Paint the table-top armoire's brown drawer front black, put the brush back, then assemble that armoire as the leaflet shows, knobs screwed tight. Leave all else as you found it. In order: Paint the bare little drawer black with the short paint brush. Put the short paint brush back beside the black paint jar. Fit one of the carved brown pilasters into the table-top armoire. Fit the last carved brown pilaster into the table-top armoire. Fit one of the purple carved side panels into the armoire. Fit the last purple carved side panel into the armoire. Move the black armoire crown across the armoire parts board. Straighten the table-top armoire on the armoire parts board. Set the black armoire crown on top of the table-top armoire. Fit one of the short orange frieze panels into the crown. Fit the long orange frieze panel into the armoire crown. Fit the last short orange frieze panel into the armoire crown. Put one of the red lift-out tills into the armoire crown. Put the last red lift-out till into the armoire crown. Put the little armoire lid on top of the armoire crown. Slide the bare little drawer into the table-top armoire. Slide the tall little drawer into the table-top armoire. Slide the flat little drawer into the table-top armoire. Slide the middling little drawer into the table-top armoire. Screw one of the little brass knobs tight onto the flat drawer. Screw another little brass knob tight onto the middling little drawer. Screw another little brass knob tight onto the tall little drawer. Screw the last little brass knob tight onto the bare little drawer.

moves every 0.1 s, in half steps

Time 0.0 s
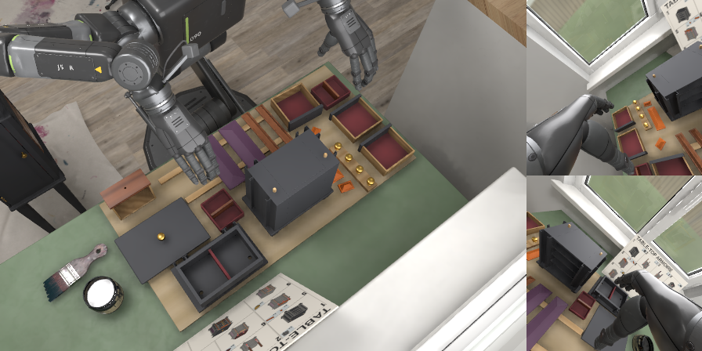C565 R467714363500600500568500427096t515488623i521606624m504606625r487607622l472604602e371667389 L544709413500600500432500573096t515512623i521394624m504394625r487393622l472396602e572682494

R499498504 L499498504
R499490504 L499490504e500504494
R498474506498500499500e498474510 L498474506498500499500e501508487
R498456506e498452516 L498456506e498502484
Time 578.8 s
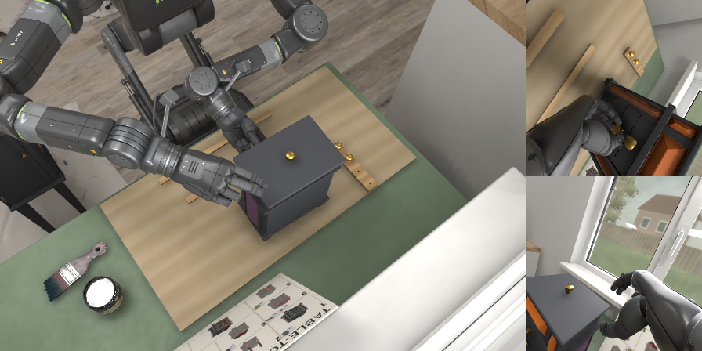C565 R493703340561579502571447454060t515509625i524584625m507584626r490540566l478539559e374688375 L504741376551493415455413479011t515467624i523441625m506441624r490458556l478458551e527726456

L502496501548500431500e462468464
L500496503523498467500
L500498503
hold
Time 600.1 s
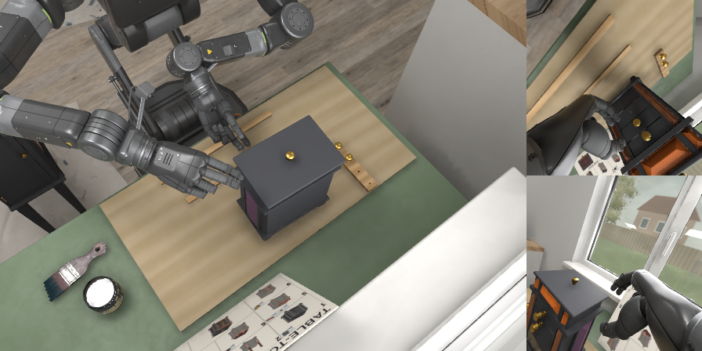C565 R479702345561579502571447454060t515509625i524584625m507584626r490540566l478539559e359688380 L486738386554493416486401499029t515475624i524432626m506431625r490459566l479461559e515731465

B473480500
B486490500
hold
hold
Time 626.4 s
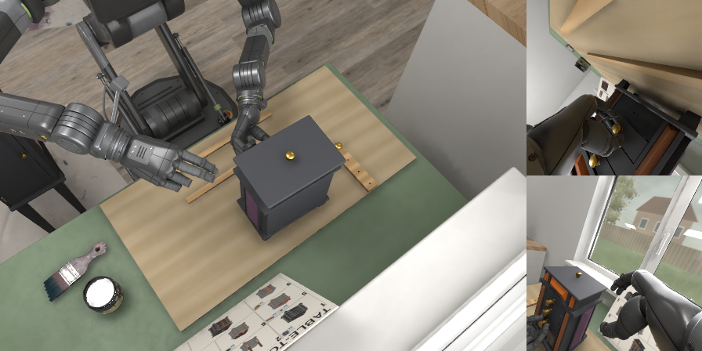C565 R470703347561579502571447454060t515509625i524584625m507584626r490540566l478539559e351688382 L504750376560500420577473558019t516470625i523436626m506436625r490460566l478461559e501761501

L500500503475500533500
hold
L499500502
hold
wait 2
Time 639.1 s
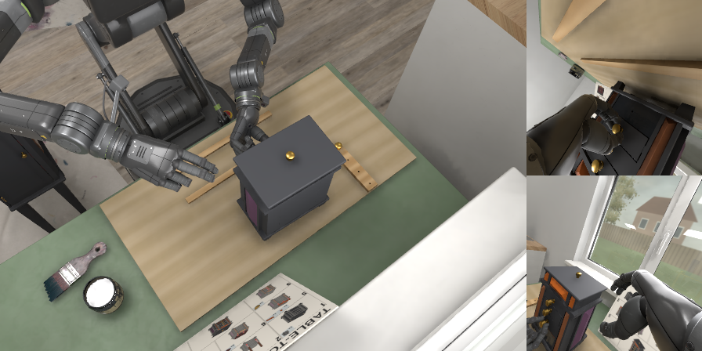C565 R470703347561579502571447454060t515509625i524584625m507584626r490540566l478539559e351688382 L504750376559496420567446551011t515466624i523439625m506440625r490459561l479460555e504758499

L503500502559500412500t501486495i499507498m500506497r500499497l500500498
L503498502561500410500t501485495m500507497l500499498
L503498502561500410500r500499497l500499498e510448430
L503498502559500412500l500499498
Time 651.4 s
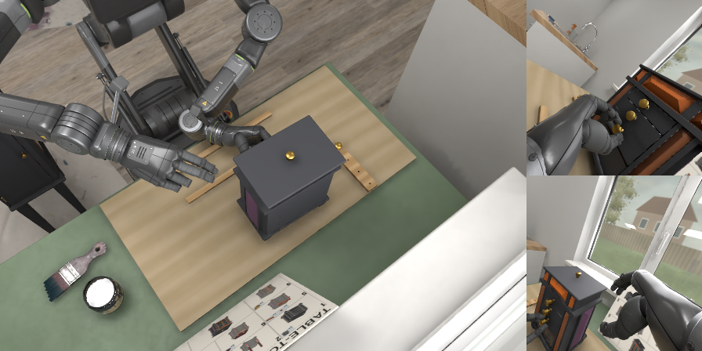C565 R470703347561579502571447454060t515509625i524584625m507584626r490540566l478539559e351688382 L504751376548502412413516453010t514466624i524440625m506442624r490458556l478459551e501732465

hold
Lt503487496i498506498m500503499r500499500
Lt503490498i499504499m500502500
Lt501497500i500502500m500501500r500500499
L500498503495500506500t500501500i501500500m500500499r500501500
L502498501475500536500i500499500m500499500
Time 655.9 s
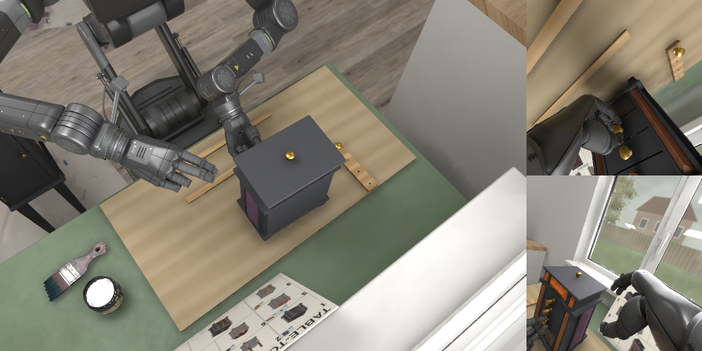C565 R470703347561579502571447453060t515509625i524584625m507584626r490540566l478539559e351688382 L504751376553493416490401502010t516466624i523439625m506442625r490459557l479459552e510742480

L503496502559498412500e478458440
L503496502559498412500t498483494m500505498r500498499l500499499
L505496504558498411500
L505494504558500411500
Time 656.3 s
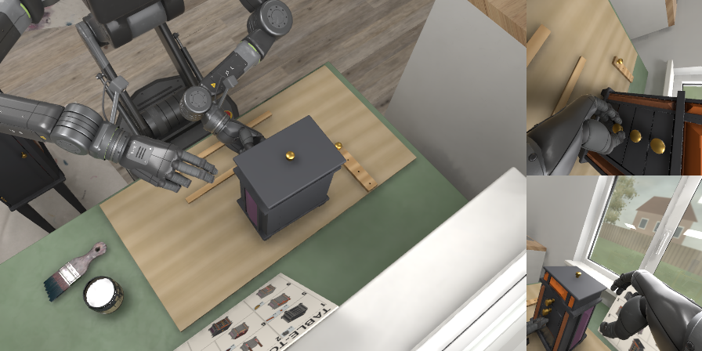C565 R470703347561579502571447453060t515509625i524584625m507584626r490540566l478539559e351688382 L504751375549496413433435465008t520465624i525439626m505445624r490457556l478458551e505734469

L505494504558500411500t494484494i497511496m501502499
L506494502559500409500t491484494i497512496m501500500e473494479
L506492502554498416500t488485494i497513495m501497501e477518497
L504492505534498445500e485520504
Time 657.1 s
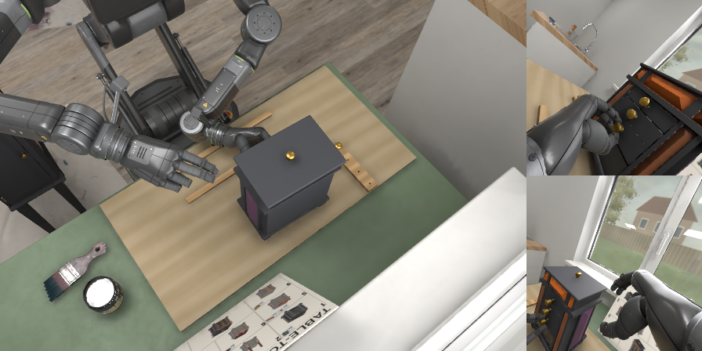C565 R470703347561579502571447454060t515509625i524584625m507584626r490540566l478539559e351688382 L505751375549502413414516452003t508461622i524439625m506447623r490457556l478458551e500733466

Lt507489497m500498502
Lt504494499i498507498m500499501
Lt500499500i501501500m500499500
Lt500501500i501499500
Lt500501499i501498499m500497500
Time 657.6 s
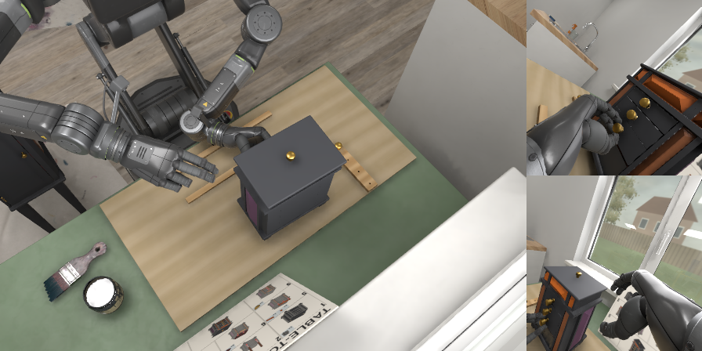C565 R470703347561579502571447454060t515509625i524584625m507584626r490540566l478539559e351688382 L505751375549502413414516452005t507463623i525438626m505447622r490457556l478458551e500733466

Lt501502499i500498499m500496500
Lt501503500i500497500m500495501
Lt504510501i499493500m501486502r500501502l500501501
Lt505509502i499494500m502483503r500502506l501502505
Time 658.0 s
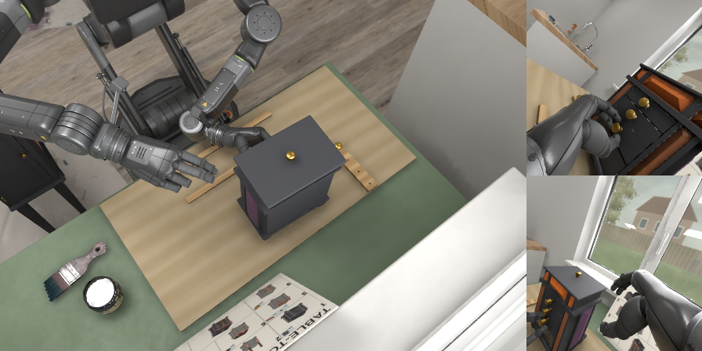C565 R470703347561579502571447453060t515509625i524584625m507584626r490540566l478539559e350688383 L505750375548501413414516452018t509469623i524433625m505439623r490457557l478459551e500733465

Lt505507502i499497500m502482503r500502504l500502504
Lt504503501m501493501r500503504l501502504
Lm500501501r500502504l500501504
Lt502501500
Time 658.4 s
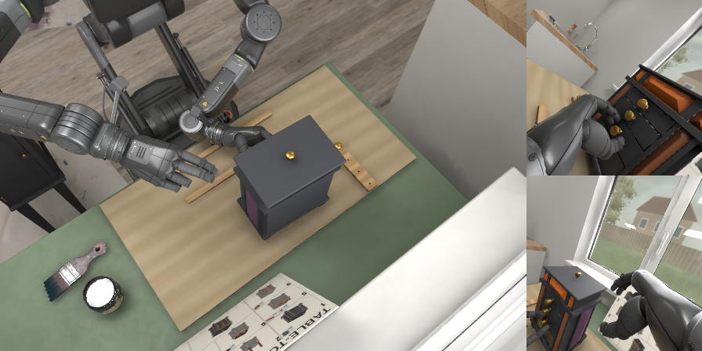C565 R470703347561579502571447453060t515509625i524584625m507584626r490540566l478539559e351688382 L505750375549501413414516452028t514474624i524431625m507429625r490461563l478461557e500733465

Ll500499503
Lr500500502l501500502
hold
Lr500499501
L494496511r500499501
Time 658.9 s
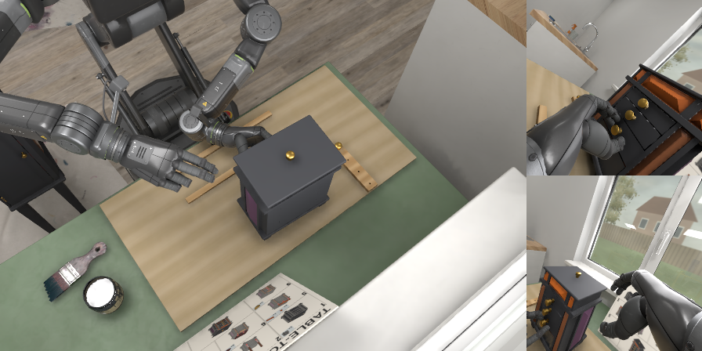C565 R470703347561579502571447454060t515509625i524584625m507584626r490540566l478539559e351688382 L505750375549501413414516452028t515474624i524432625m507431626r490460565l479461560e500733465

L481490528
L477488540498500503500e517498508
L483488535497500508500
L497490523492502517500
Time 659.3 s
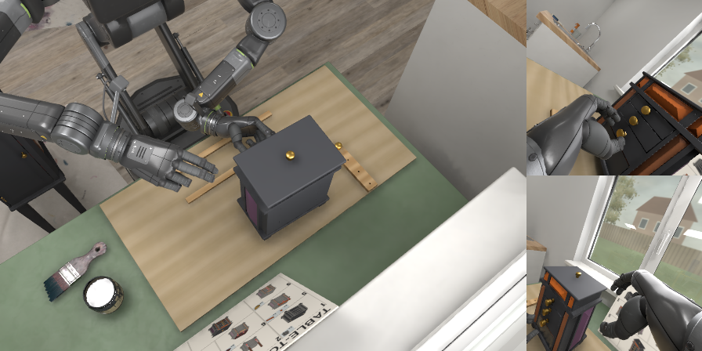C565 R470703347561579502571447454060t515509625i524584625m507584626r490540566l478539559e351688382 L501749382548502412413512453028t515474624i524432625m507431626r490460566l479461560e503733467

L509494517484502531500
L517500518476502542500
L521504519472504549500
L523502520473504552500
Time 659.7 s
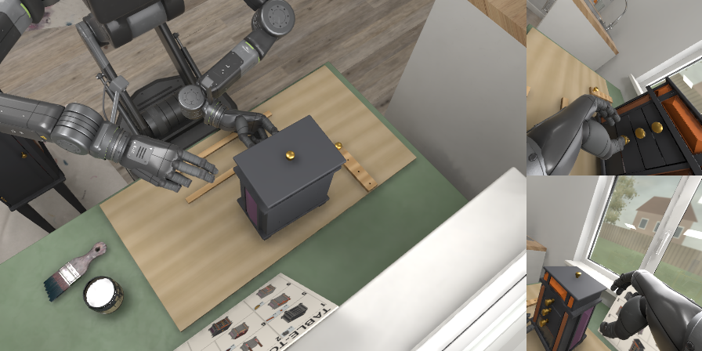C565 R470703347561579502571447454060t515509625i524584625m507584626r490540566l478539559e351688382 L504749385545502411414476456028t515474624i524432625m507431626r490460566l479461560e508736472

L525502519472502554500
L525504519472500554500
L525506519472498554500
L527506518470498555500
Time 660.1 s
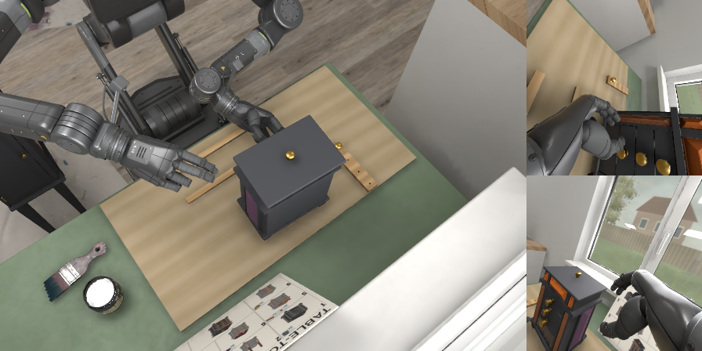C565 R470703347561579502571447454060t515509625i524584625m507584626r490540566l478539559e351688382 L510751389545502411431437464028t515474624i524432625m507431626r490460566l479461560e513740481

L529504517470496555500
L531506519472494554500
L530506520473492552500
L531506519474490553500
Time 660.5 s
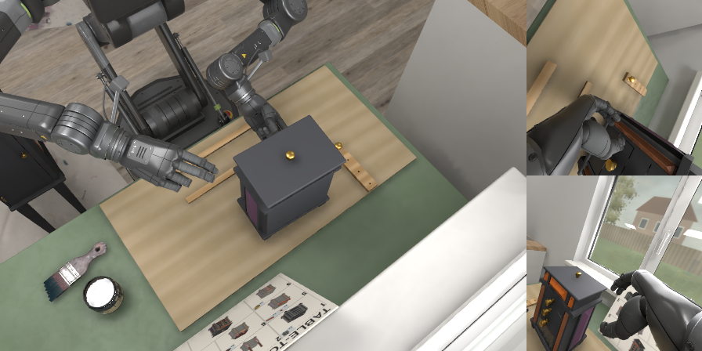C565 R470703347561579502571447454060t515509625i524584625m507584626r490540566l478539559e351688382 L516752392548503413464410477028t515474624i524432625m507431626r490460566l479461560e517744491

L534504518476486555500
L534504518476484555500
L534506518477482553500
L535504517480478553500
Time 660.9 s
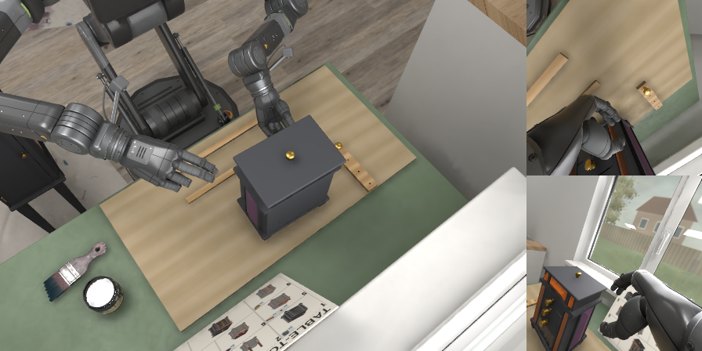C565 R470703347561579502571447454060t515509625i524584625m507584626r490540566l478539559e351688382 L523754395557510418504401491028t515474624i524432625m507431626r490460566l479461560e518748498

L536502515483476552500e489516514
L536504515484472553500
L533502513488470552500
L533500510491468551500
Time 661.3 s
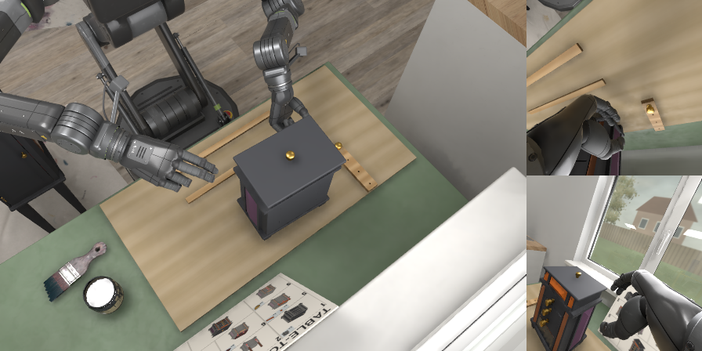C565 R470703347561579502571447454060t515509625i524584625m507584626r490540566l478539559e351688382 L531756398566527429542409505028t515474624i524432625m507431626r490460566l479461560e516750500

L532498507494468551500
L532496507494466551500
L531494506497464550500
L531496506501464548500
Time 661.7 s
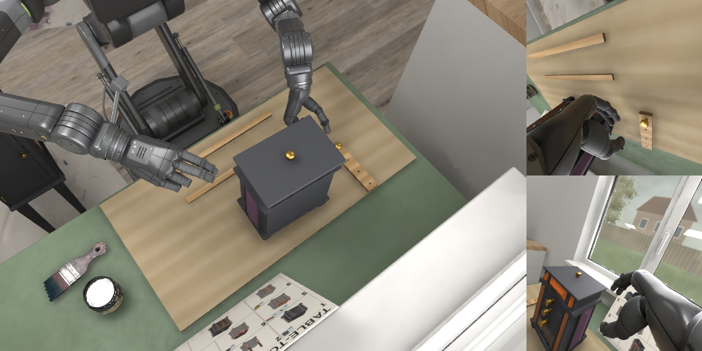C565 R470703347561579502571447453060t515509625i524584625m507584626r490540566l478539559e351688382 L538756400567550446569431522028t515474624i524432625m507431626r490460566l479461560e514749495

L529494502504464548500
L527492501504464548500
L526492499505464549500e513466467
L526492499506462548500e520460470
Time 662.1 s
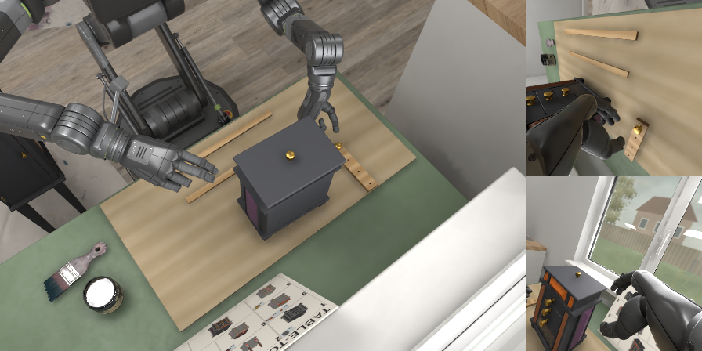C565 R470703347561579502571447453060t515509625i524584625m507584626r490540566l478539559e351688382 L543756400557575465581457539028t515474624i524432625m507431626r490460566l479461560e515744488

L528490499508462546500e527452475
L525490497509462547500e523450473
L526488495509464547500
L524490495511464548500e520446470
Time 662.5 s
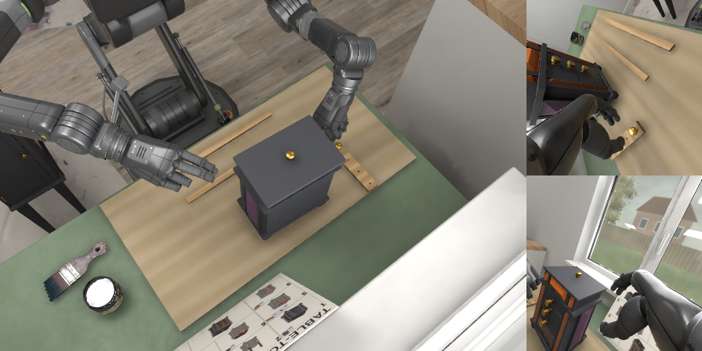C565 R470703347561579502571447454060t515509625i524584625m507584626r490540566l478539559e351688383 L548755399534593484578481559028t515474624i524432625m507431626r490460566l479461560e519734482

L522490497512464547500e519442475
L521494499513466542500e514446475
L517502498511470538500
L512514501508476529500
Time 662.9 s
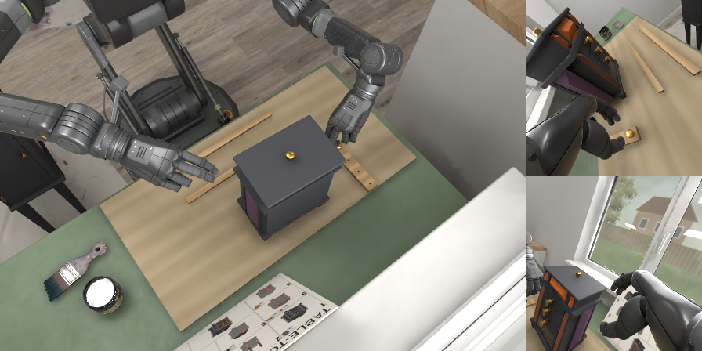C565 R470703347561579502571447454060t515509625i524584625m507584626r490540566l478539559e351688382 L551756399506600498566497575028t515474624i524432625m507431626r490460566l479461560e522723477

L508522503504486518500
L505522504503492510500
hold
L500500503
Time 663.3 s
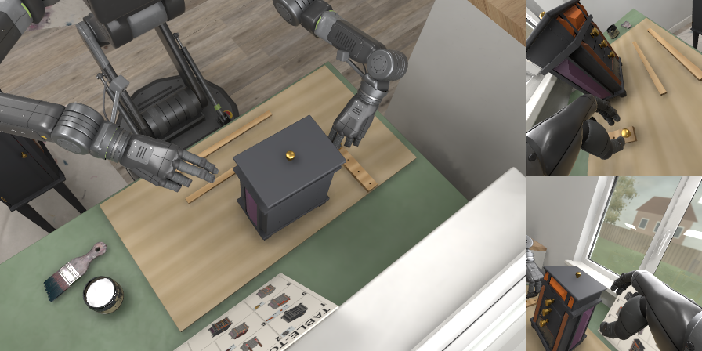C565 R470703347561579502571447454060t515509625i524584625m507584626r490540566l478539559e350688382 L551759399500600501562500579028t515474624i524432625m507431626r490460566l479461560e522721475

hold
hold
hold
L500516503
L499532502
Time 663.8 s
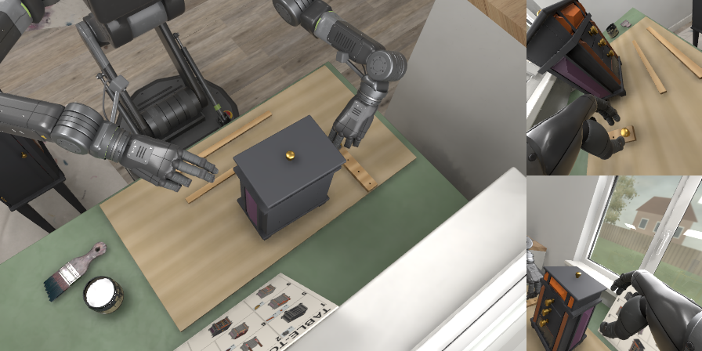C565 R470703347561579502571447454060t515509625i524584625m507584626r490540566l478539559e350688382 L551762399500600501562499579028t515474624i524432625m507431626r490460566l479461560e522721476

L499536502497502500500
L499530502
L499526502500500500500
L499520502
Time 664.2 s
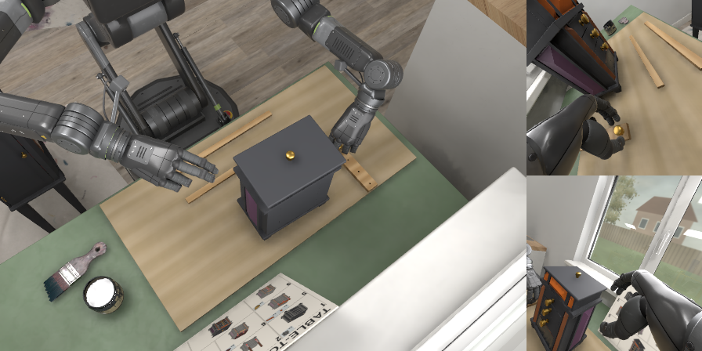C565 R470703347561579502571447454060t515509625i524584625m507584626r490540566l478539559e350688382 L551769399500600500562500578028t515474624i524432625m507431626r490460566l479461560e521722475

L500510503
L499502504
hold
hold
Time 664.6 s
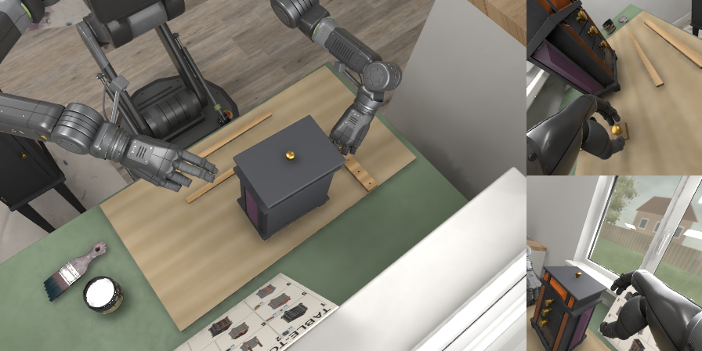C565 R470703347561579502571447454060t515509625i524584625m507584626r490540566l478539559e350688382 L551770399500600500562500578028t515474624i524432625m507431626r490460566l479461560e521723475

hold
Lt500496500i500505500m500506500
hold
Li500506500m500506500
Lt500496501i500506500m500506500
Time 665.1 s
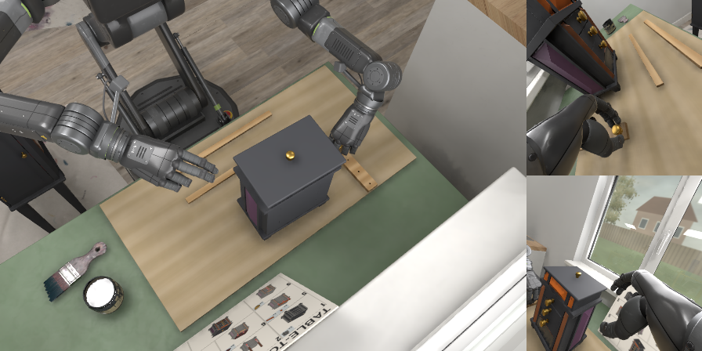C565 R470703347561579502571447454060t515509625i524584625m507584626r490540566l478539559e350688382 L551770399500600500562500578018t515471624i524437626m507438626r490460566l479461560e521723475

Lt500497501i500506500m500506500
Lt500496500i500506500m500506500
Lt500499499i500506499m499501499
Lt500494498i500502499m499503498
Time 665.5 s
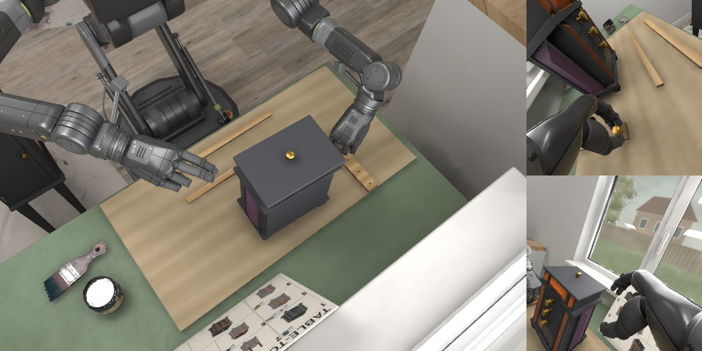C565 R470703347561579502571447454060t515509625i524584625m507584626r490540566l478539559e350688382 L551770399500600500562500578014t515470625i524442626m506441626r490460566l479461560e521723475

Lt501488497i499503498m499505497r500500498l500499498
Lt501486496i499504498m500506497r500500497l500500497
Lm500506498l501500497
Lt501489497i499506498r500500497l501500497
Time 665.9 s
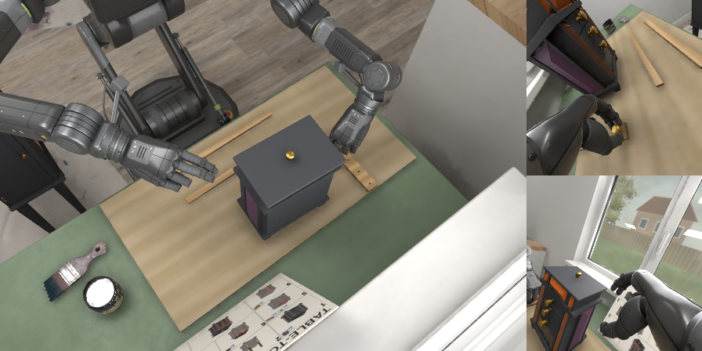C565 R470703347561579502571447454060t515509625i524584625m507584626r490540566l478539559e350688382 L551770399500600500562500578011t515467624i524442625m506441626r490460563l479461557e521723475

Lr500500497
Ll500500498
Lr500500497l500500498
hold
Lr500499497l500499498
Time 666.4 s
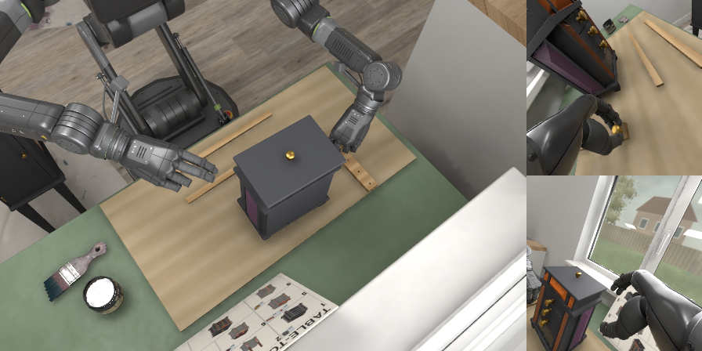C565 R470703347561579502571447454060t515509625i524584625m507584626r490540566l478539559e350688382 L551770399500600500562500578011t515468624i524442625m506441626r491460559l479461554e521723475

L500494503
L500476503
L498456503498500499500t500489497r499499499l500499498
L492448504495504494500
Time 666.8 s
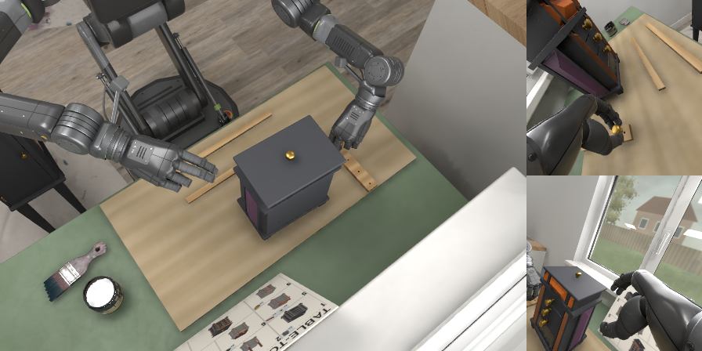C565 R470703347561579502571447454060t515509625i524584625m507584626r490540566l478539559e350688382 L551764399501600499562500578011t515468624i524442625m506441626r490459557l479459552e522723476

L487456508492508487500
L474468511487514475500r500499499l500499499
L462476514482520464500
L452488514477524457500
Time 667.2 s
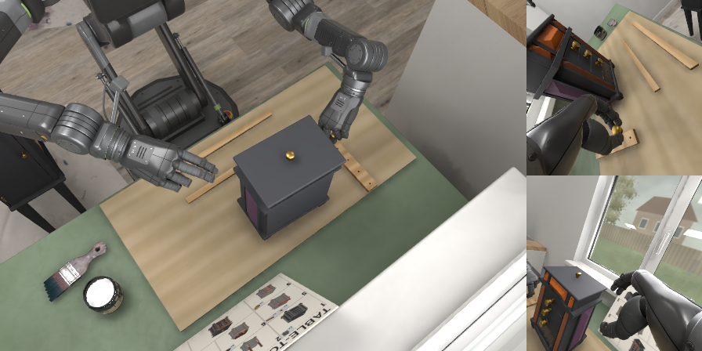C565 R470703347561579502571447454060t515509625i524584625m507584626r490540566l478539559e350688382 L546758400521597487570494571011t515468624i524442625m506441626r490458556l478458551e520733482

L449494511475528453500t501487496i498507498m500507497r500499499
L446500509475528453500t501485496m500508497
L444502505474528452500i498508497m499508496
L443506502474528452500m499508496
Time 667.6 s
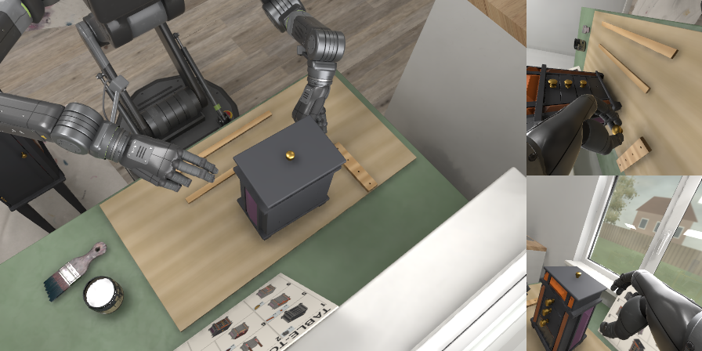C565 R470703347561579502571447454060t515509625i524584625m507584626r490540566l478539559e351688382 L535757400548580463579480558011t515468625i524442625m506442626r490457556l478458550e516747493

L442510501475528451500t501485495
L438512496475528451500t500489497i499505499m500506498
L434514490474528452500
L431516485474528452500i499505498
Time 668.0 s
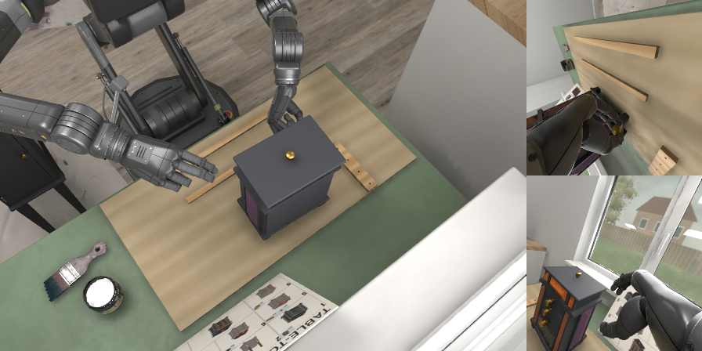C565 R470703347561579502571447454060t515509625i524584625m507584626r490540566l478539559e351688382 L523759398561551439579462548011t515468625i524442626m506441626r490457556l478458550e511755504

L430516480475526451500i499506497
L429518468475526451500t500487496m500507497e464528518
L427518457475526453500t501486496i499507498e462524507
L433516446478524456500t501485495m500508496e467516490
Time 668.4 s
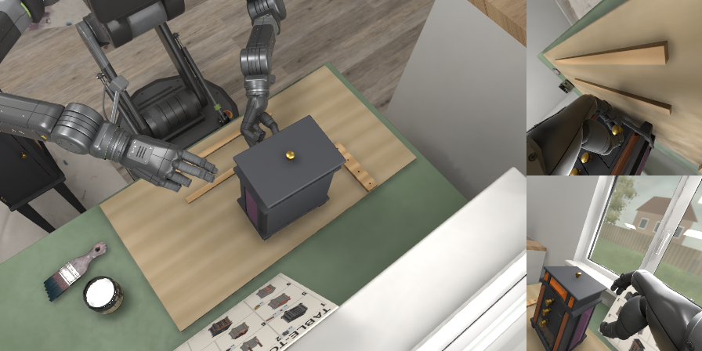C565 R470703347561579502571447453060t515509625i524584625m507584626r490540566l478539559e351688382 L508762389560517422571443542011t515468625i524442625m506442626r490457556l478458550e504761508

L446512442479522461500e475506476
L472508448487514475500i498507497
L495502461492508487500i498508497
L503498480
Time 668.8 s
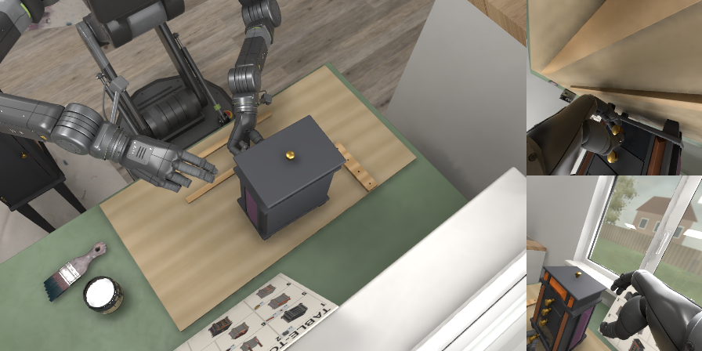C565 R470703347561579502571447453060t515509625i524584625m507584626r490540566l478539559e351688382 L502763379554500416564436541011t515468625i524442625m507442626r490457556l478458550e501761503

hold
hold
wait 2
L502498501m499506497l501501502
hold
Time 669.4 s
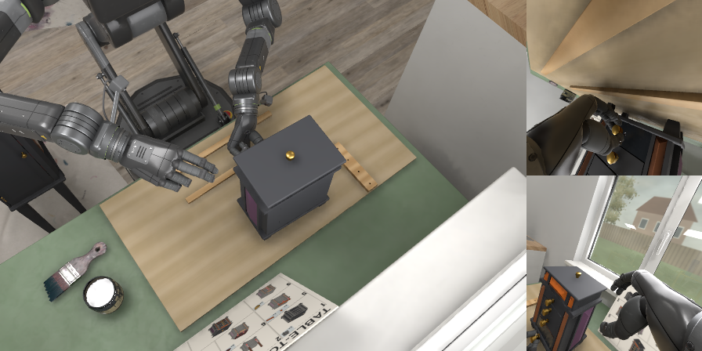C565 R470703347561579502571447454060t515509625i524584625m507584626r490540566l478539559e351688382 L502763379554500416565436541011t515468624i524442625m507442626r490457556l478458551e501761502

hold
Lm500506498l501501501
hold
Ll501501501
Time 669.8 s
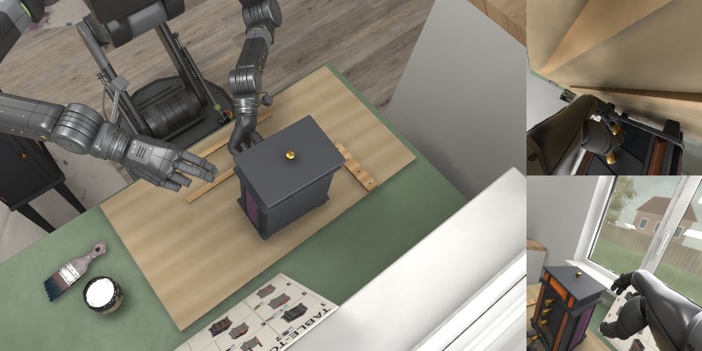C565 R470703347561579502571447453060t515509625i524584625m507584626r490540566l478539559e351688382 L502763379554500416565436541011t515467624i524442625m506441626r490457556l479460552e501761502

hold
hold
hold
L508496496
L514494491500498500500
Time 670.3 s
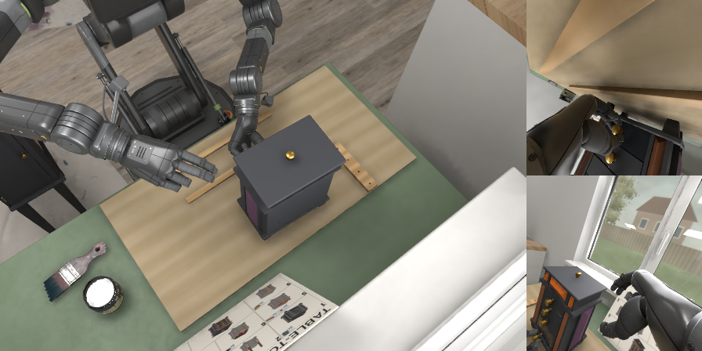C565 R470703347561579502571447454060t515509625i524584625m507584626r490540566l478539559e351688382 L503763378554500416564436541011t515467624i524442625m506441626r490457556l479460553e501761502

L514494491
L510496493
hold
hold
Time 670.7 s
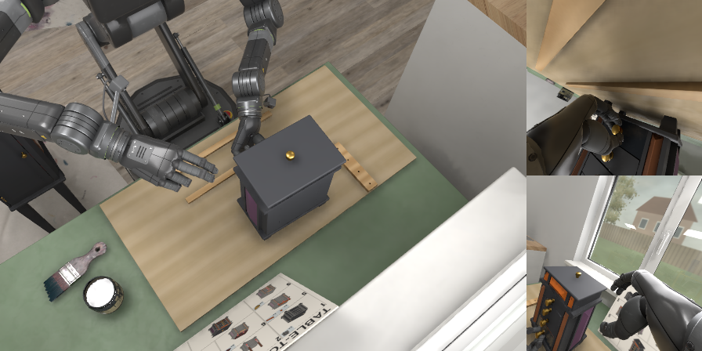C565 R470703347561579502571447454060t515509625i524584625m507584626r490540566l478539559e351688382 L504763376554500416564436542011t515467624i524442625m506441626r490457556l479460553e502760500

L503498500
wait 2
L502498501524500465500
L499496502546502430500
L499496502557502415500e511460433
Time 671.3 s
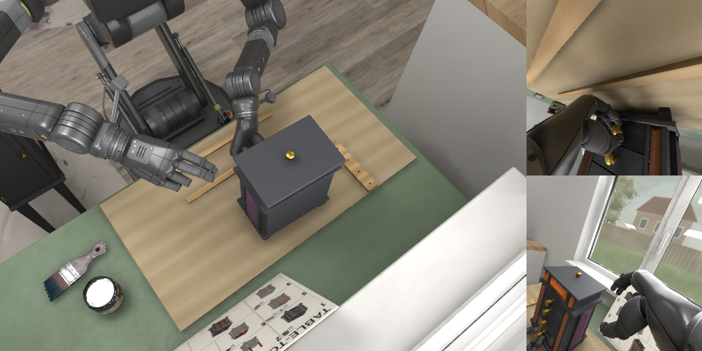C565 R470703347561579502571447454060t515509625i524584625m507584626r490540566l478539559e351688382 L504763376554500416547417530011t515468624i524442625m506441626r490457556l479460553e504756495

L502496501558500414500
L500496503558498411500
L502496501553498417500
L502496501536498447500
